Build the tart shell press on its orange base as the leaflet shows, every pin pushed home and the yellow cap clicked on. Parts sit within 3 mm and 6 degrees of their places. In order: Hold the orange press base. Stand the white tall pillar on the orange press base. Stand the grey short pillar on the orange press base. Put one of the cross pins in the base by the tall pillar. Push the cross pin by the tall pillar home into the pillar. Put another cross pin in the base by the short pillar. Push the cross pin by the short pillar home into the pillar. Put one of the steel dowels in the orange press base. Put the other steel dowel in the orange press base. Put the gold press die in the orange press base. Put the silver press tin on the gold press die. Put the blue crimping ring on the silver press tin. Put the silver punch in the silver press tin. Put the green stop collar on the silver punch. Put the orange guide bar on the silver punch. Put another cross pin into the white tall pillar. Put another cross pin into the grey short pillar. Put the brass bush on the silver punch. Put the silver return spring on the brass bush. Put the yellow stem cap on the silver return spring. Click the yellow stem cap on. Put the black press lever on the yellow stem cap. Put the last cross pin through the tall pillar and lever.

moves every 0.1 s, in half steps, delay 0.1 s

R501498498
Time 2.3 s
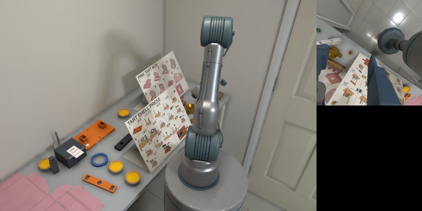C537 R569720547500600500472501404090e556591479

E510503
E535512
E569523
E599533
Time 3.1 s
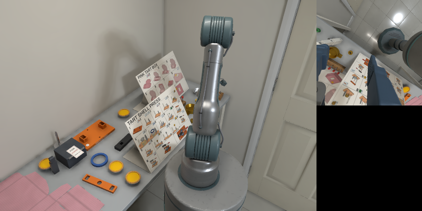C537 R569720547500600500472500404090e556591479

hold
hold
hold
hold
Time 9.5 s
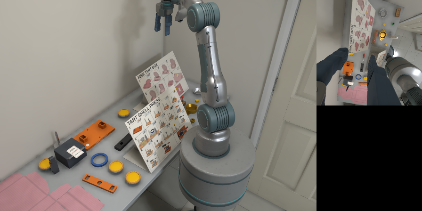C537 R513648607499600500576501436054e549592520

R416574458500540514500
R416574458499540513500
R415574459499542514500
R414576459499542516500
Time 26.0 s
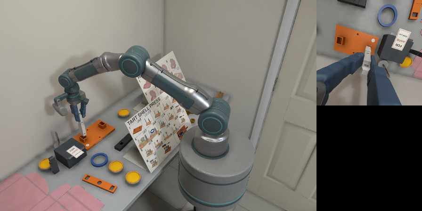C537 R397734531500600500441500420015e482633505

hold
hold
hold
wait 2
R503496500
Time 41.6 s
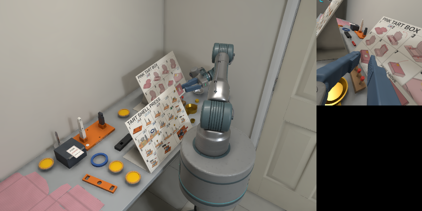C537 R544744624407526472470497595024e589661575

R523566514498504500500
R511540506
R504518501
hold
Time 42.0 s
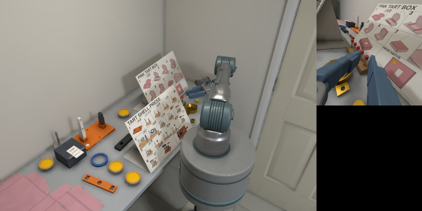C537 R550758628406524476476501597024e593679576

hold
R498498498
hold
hold
hold
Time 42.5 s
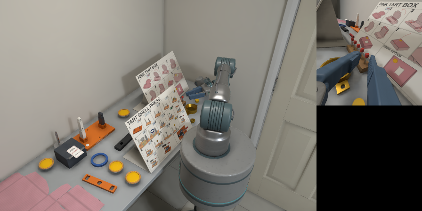C537 R550759628406524476476501597024e593680576

R498498498
hold
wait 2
R489502496502502500500
R475508493
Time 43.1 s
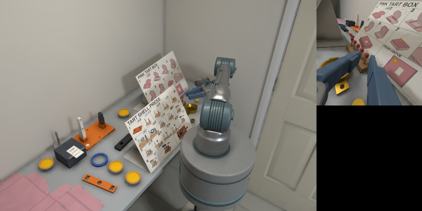C537 R550760628406524476476501597024e593680576

R464512488
R464510488502500498500
R472506488
R482502490500500500476
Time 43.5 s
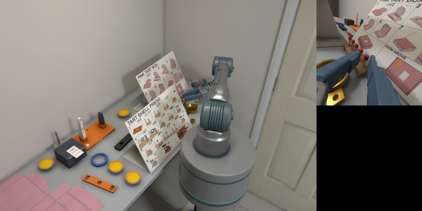C537 R542762627406525477476500597024e589678577

hold
hold
hold
R501496496
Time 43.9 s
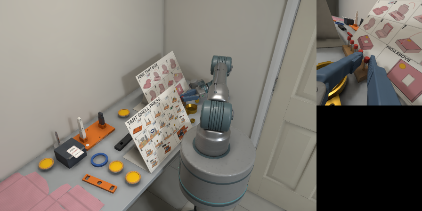C537 R540763626406525477476500597012e588678577

hold
hold
R500486498
R500476498
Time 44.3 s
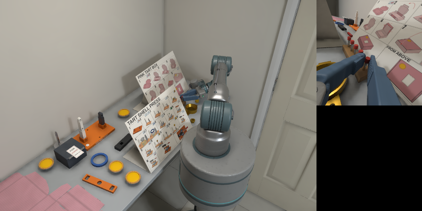C537 R540763626406525477476500597012e588678577

R500470498
R501466496
R497452493505492497500
R493438486512482494500
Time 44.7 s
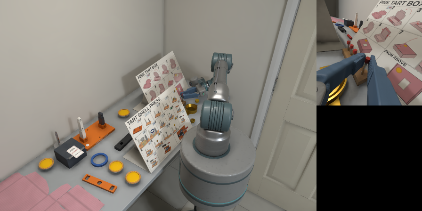C537 R540758626406525477477500597012e588672577

R475424472517466490500
R456416455523456488500
R439422442529448487500
R429436432531446492500
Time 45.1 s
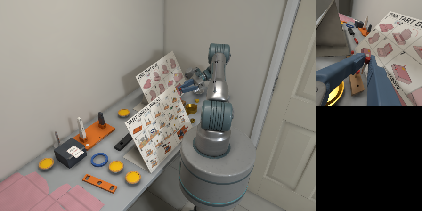C537 R533741619417537459452489587012e577652574

R420452426530446495500
R417462425531446497500
R416472422532448499500
R415482420532450501500
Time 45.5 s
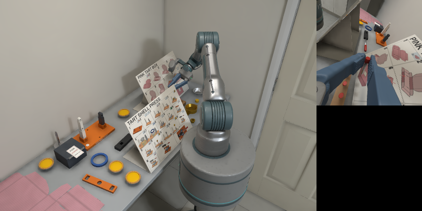C537 R518732606436550442425476561012e563640570

R416490420533452504500
R416496422535454505500
R416504422536456507500
R414510422535458508500
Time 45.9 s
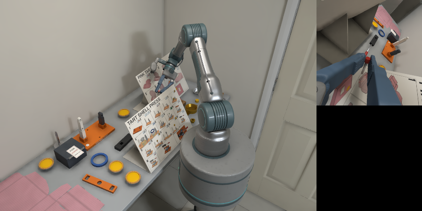C537 R499730589458565437410463522012e545627560

R416514423536460512500
R416518424536462511500
R417522426538464512500
R415526426538466513500
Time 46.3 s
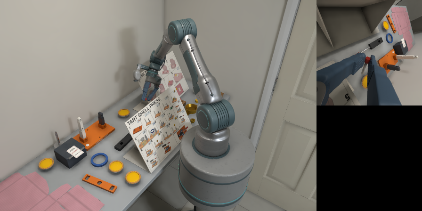C537 R478735570473580447413456478012e528616544

R416530428539470512500
R415534429539472512500
R415536430538474512500
R416540431537478511500
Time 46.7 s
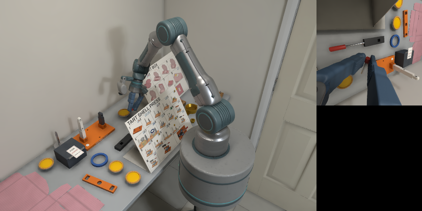C537 R462741557476590464424459450012e519612533

R416542432538480511500
R417544433536482511500
R417546433534484511500
R417550435531486509500
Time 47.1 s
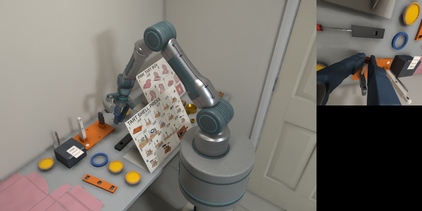C537 R443751542474595485436471428012e506613520

R418552434524490506500
R418554435514496504500
R423552441
R434546447
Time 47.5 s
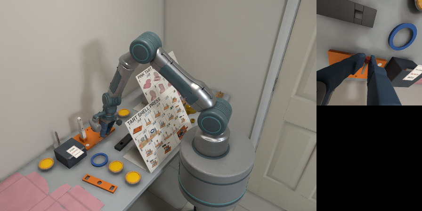C537 R423764527470595500444483419012e489624507

R452534461
R470522478
R487508493
R497500500
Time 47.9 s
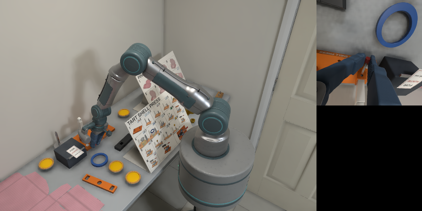C537 R414771519470595500444482419012e484630504

hold
hold
hold
hold
R506498501
